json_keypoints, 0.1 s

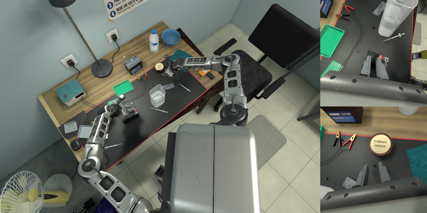R 524 -413 49, 49 8 -87, 15 -99 0, 29. L 504 -51 102, -10 -56 -82, -98 19 -1, 16. Base. Camera 159 77 1019, 22 -26 -94, -77 -64 0
{"right": {"points": [465.5, -421.7, 153.1, 520.8, -388.7, 49.0, 527.9, -436.7, 48.9]}, "left": {"points": [516.3, 15.4, 200.6, 486.9, -48.2, 101.5, 522.0, -54.8, 101.8]}, "base": [0.0, 0.0, 0.000]}

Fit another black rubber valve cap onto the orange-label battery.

{"right": {"points": [465.4, -421.7, 154.1, 520.8, -388.7, 50.0, 527.9, -436.7, 49.9]}, "left": {"points": [514.3, 15.0, 200.1, 480.1, -47.3, 100.9, 523.7, -55.8, 101.1]}, "base": [-0.1, 0.0, 0.000]}
